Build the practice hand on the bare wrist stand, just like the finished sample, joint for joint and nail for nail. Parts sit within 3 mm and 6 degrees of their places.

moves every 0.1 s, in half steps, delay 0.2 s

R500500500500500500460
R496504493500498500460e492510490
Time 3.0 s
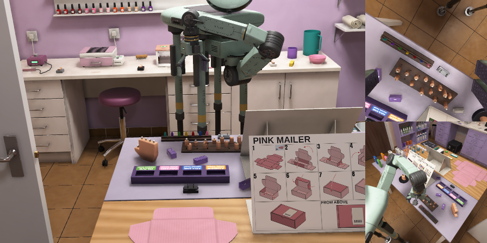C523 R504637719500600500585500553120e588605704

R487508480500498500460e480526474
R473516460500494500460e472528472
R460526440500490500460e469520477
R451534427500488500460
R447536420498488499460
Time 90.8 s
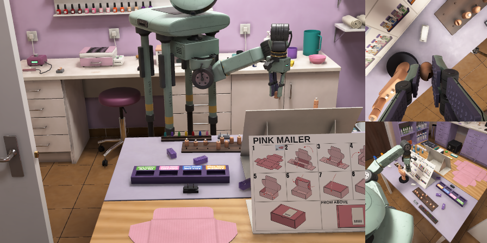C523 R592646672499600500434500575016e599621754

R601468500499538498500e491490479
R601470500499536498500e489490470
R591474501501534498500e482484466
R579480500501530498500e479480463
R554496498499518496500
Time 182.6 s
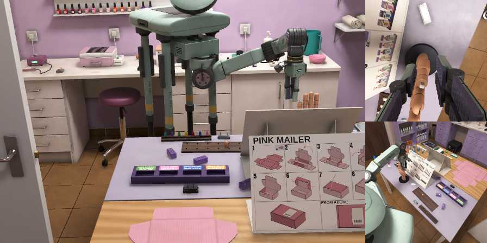C523 R604653672500600500478500597027e600623757

R413534502501536502500
R415534502499538502500
R413534502500538500500
R413534502502536501500
R413536502501536502500
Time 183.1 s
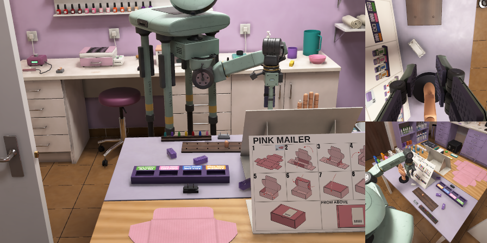C523 R581662673500600500511500599027e602628756

R415538502499536502500e494494482
R417538501499536502500e488478482
R417542503501536502500e491494471
R421548502501536502500
R427550502499534502500
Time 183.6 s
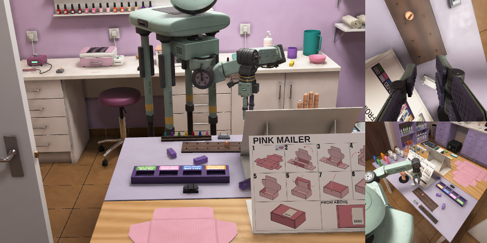C523 R560671673501600500541500591027e601628750

R435552502500532500500
R452548502500522500500
R473542501499512502500
R489530501
R498516499
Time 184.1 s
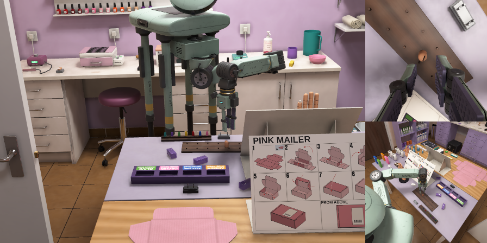C523 R539685674501600501569499572027e599633740

R500508500
hold
hold
hold
R501510498
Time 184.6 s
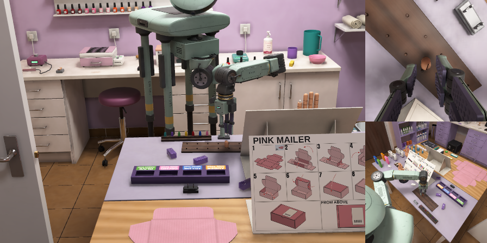C523 R537690674500600500570500571027e600635739

R501522498
R500532500
R500536500
R500534500
R500530500
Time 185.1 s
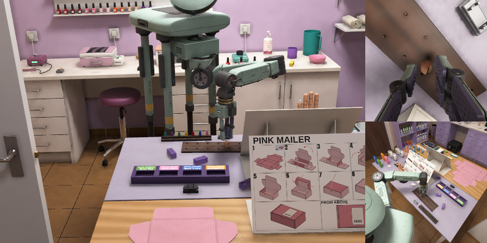C523 R537695674500600500570500571027e600637739

R500522500
R500514500
R500506500
R500504500
hold
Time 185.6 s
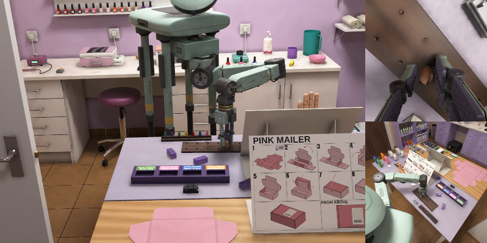C523 R537702674500600500570500571027e601641738

hold
hold
R500500500500498500473
hold
hold
hold
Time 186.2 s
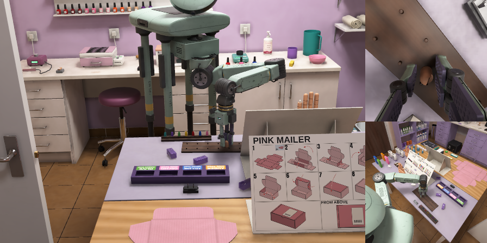C523 R537702674500600500570500572024e601641738

hold
hold
hold
hold
hold
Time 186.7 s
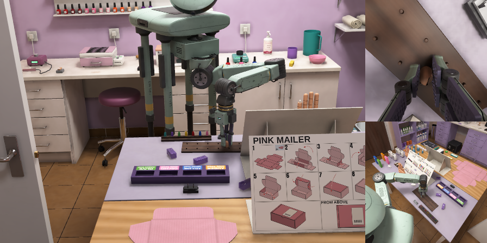C523 R537702674500600500570500572017e601641738

hold
R500484500
R502468501
R515446500500492500500
R529430499500480500500
R544420499500472500500
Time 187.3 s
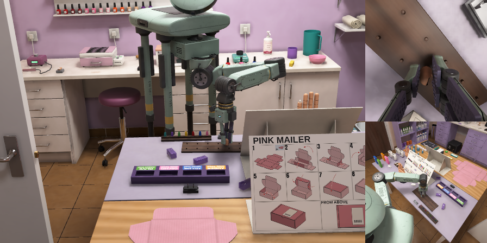C523 R537699674500600500570500572017e600639739

R556416498501468498500
R563418498501466498500
R566422499500464500500
R575428499502464501500
R583434499502466501500
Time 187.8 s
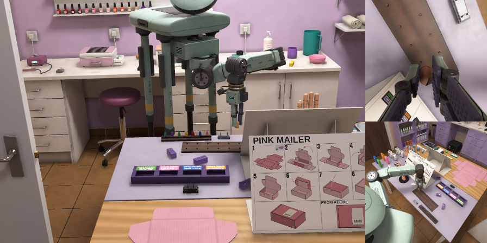C523 R548679673500600500552500585017e600629747

R587442498501466498500
R592444497501464498500
R592446497501464498500
R592448497499466498500
R592448497499466498500
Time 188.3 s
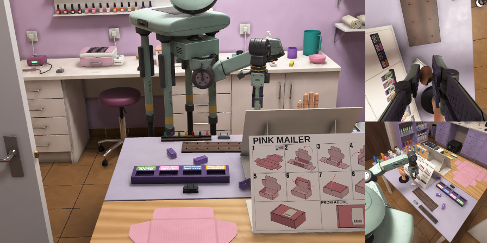C523 R573659673499600500517500598017e600621756

R592450497501466498500
R594448498501464498500
R590450497501466498500
R575458497499472498500
R561470497499478498500
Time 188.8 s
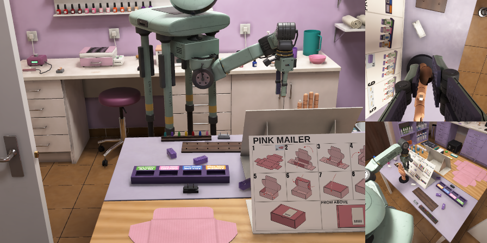C523 R598644672499600500484500599017e597615757

R542492499501486498500
R521510497
R509518498
R502514501
R500508500
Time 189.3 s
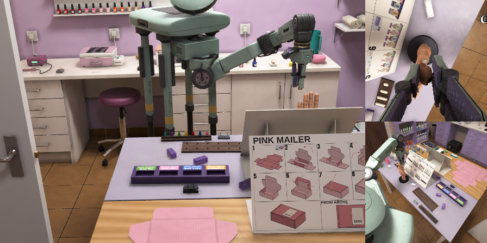C523 R613639672500600500467500594017e595613753

R500504500
hold
hold
hold
R501508498
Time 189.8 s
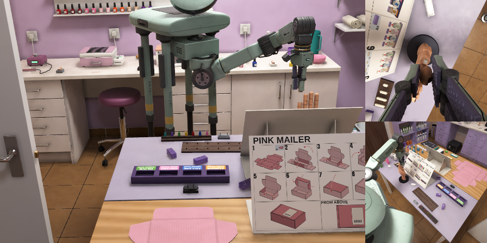C523 R613641672500600500467500594017e596614754

R501518498
R500526500
R500526500
R500524500
R500522500
R500518500
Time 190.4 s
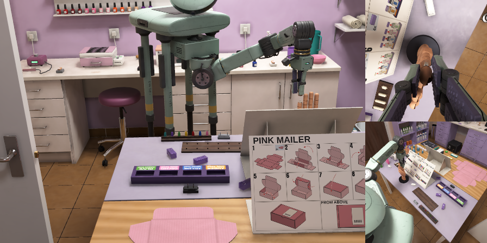C523 R613645672500600500467500595017e597617755

R500514500
R500512500
R500512500
R500510500
R500508500
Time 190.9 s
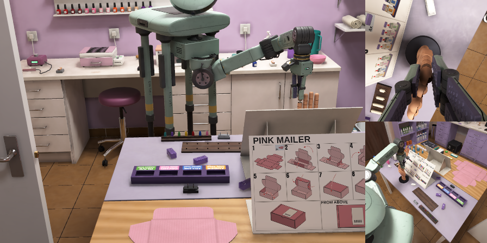C523 R613651672500600500467500594017e599619756

R500506500
R500504500
R500502500
hold
hold
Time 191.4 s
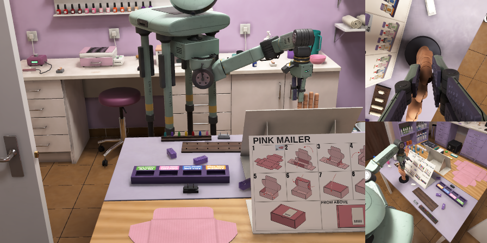C523 R613653672500600500467500595017e599620756

R500500500500500500510
hold
hold
hold
hold
hold
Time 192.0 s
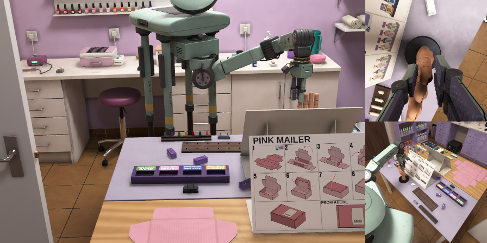C523 R613653672500600500467500594027e599620756

R500486500
R498470499
R494460500
R482462504
R462480511500502500500
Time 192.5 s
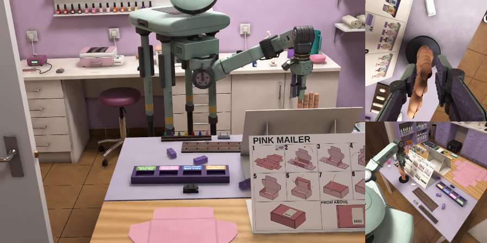C523 R613649672500600500467500594027e598618756

R438500515500504500500
R419516518500506500500e502494533
R408524521500508500500
R401528524500510500500
R401530524501510502500
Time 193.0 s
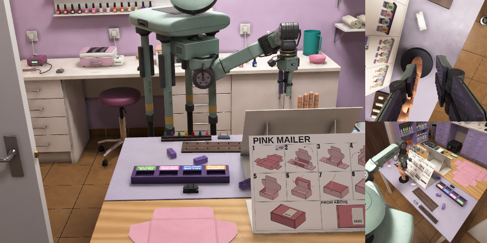C523 R597647675501600500471501596027e597615760

R401530524501508502500
R396532524501508502500
R399530523499508502500
R399530523501508502500
R401528524501508502500e509522475
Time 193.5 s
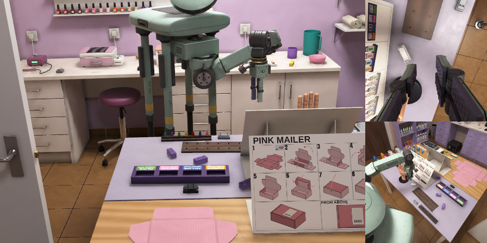C523 R570655682501600500479501598027e598615765

R399528523499510502500e509526465
R399530523499510502500e499508465
R399530523501508502500e498510454
R399530523501508502500e498520437
R401530524501510502500e490508437
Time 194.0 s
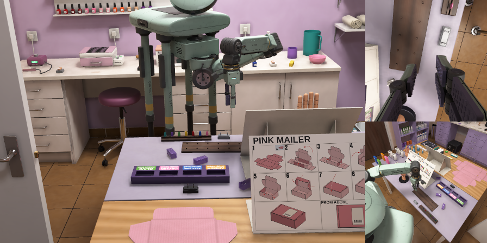C523 R542663689501600499487501599027e598617759

R399534523499510502500e484510428
R399538523499508502500e481518416
R406544521501508502500e475518415
R410550520501508502500e468528409
R418558520499508502500e465530414
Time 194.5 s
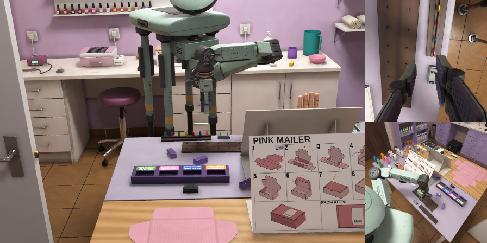C523 R515673695501600500495500600027e595620740

R428564516499508502500
R452556510499506502500
R474544505
R491530502
R498520499
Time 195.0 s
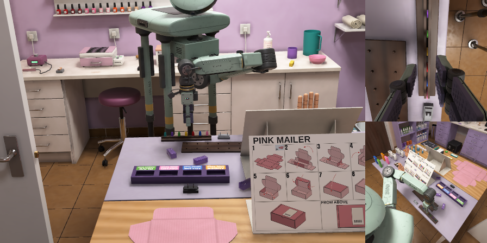C523 R497687699501600500502500600027e585625719

hold
R500502500
hold
hold
hold
R500510500500500500487
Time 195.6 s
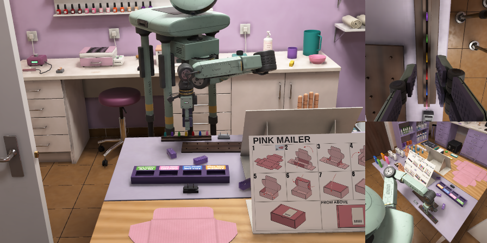C523 R496692699500600500502500600027e585626718

R499520502
R499526502
R500526500
R500520500
R500512500
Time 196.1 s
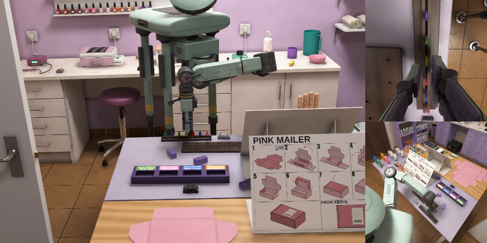C523 R496696700500600500502500600014e585628717

R500506500
hold
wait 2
R500500500500500500486
hold
hold
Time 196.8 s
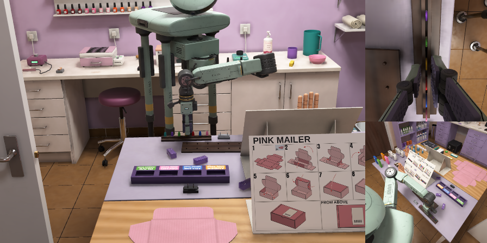C523 R496699700500600500502500600014e585629716

hold
hold
hold
hold
hold
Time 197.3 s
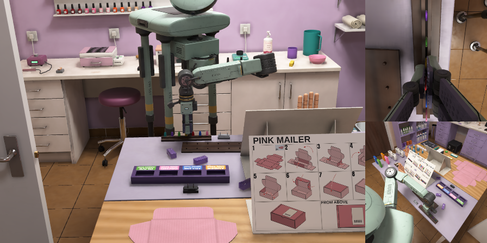C523 R496699700500600500502500600001e585629716

hold
hold
R500486500
R502468499
R511446499
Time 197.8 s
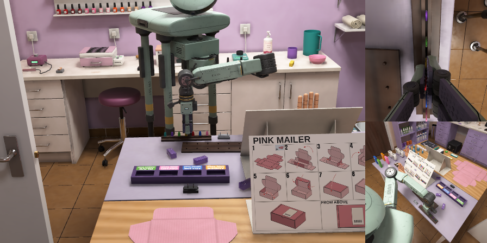C523 R496698700500600500502500600001e585629716

R522428495
R541422492
R559418489
R572422486
R578432485
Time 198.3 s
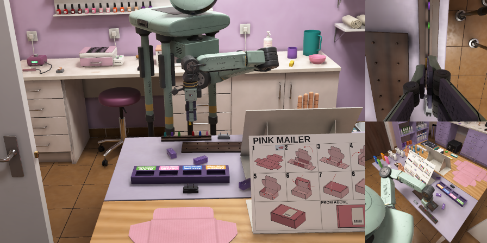C523 R503681698500600499502501600001e588625724

R589440482
R594450481501502498500
R598460480e522492572
R600466481e517488571
R602468481e511486567
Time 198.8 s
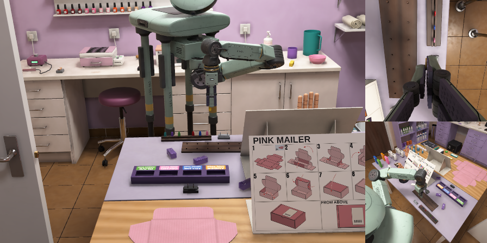C523 R526664694499600499503501600001e598627741

R603470479501500498500e507482562
R603470479e504486549
R605470478e498478547
R603470479e495480536
R603468479e499492520
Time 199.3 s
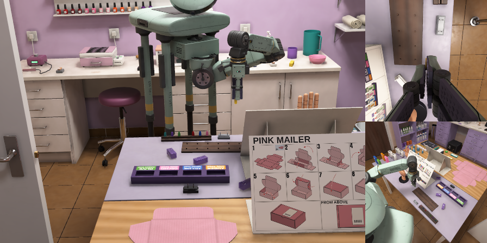C523 R554655688499600500503500600001e601624758

R601470479
R603470479e494484509
R600472481e488472507
R602470481e489476495
R601470479
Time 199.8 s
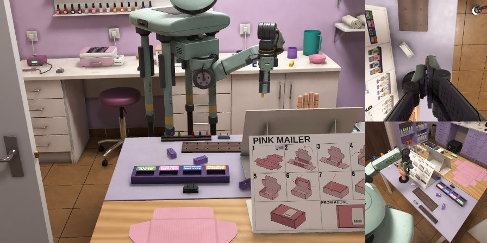C523 R582646682499600500503500600001e600620764

R603470478
R603470479
R603470479
R597472478
R588476480e476476450
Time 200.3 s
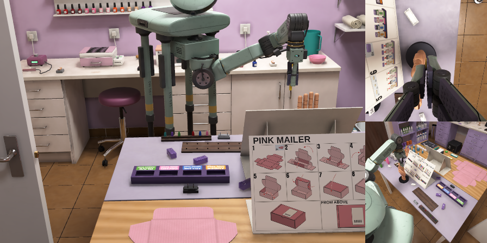C523 R610638677499600500503500600001e598616758

R568484485e478478457
R546494489e485490469
R525506492
R509512496
R500510500
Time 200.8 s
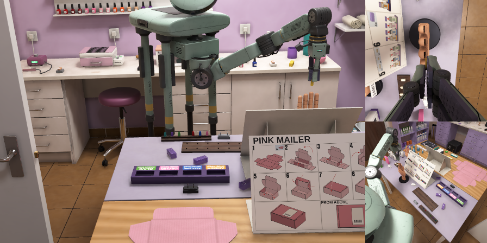C523 R628633673500600500503500600001e593613746

hold
hold
hold
R494504498
R490508499
R492514500
